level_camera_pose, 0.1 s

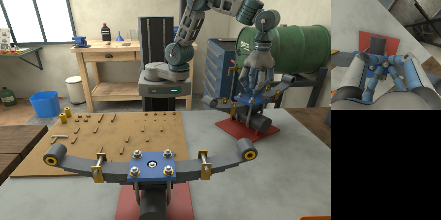R 362 321 789, 0 100 0, 100 0 -8, 25, tips 0 -22 157, 22 0 158, 0 22 157, -22 0 158. Base. Camera 487, -1 46 89, 100 2 0
R591580447500600500600500492025t500500500i500500500m500500500r500500500 B500500500

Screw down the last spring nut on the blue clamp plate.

R590580447500600500592500539024
